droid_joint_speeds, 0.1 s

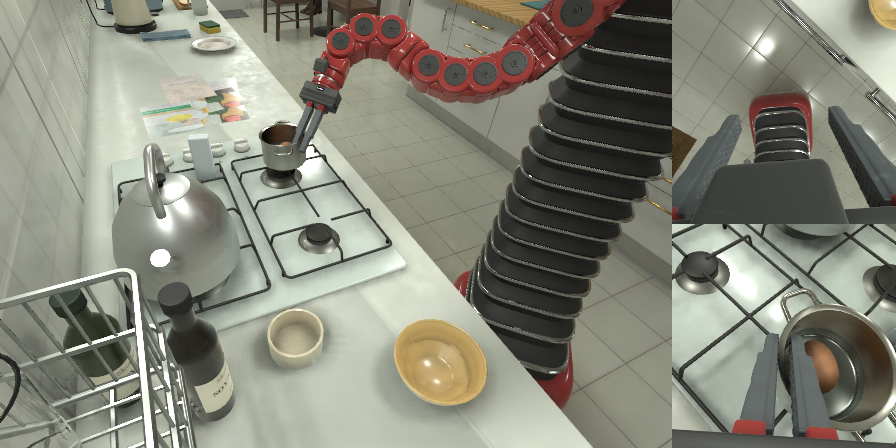R joints 113 11 -23 20 10 -37 99, 353 -684 100, 73 -12 -67, -8 -99 9, 9. L joints 24 37 -31 5 22 -40 47, 590 -72 299, 0 0 -100, 0 -100 0, 80. Torso joints 801. Camera 1034 -361 539, -71 -24 -66, -35 94 4

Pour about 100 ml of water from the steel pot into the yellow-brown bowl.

[-0.21, -0.01, -0.04, 0.15, -0.16, -0.13, 0.11, 1.00, 0.00, 0.00, 0.00, 0.00, 0.00, 0.00, -0.01, 0.00, 0.000]
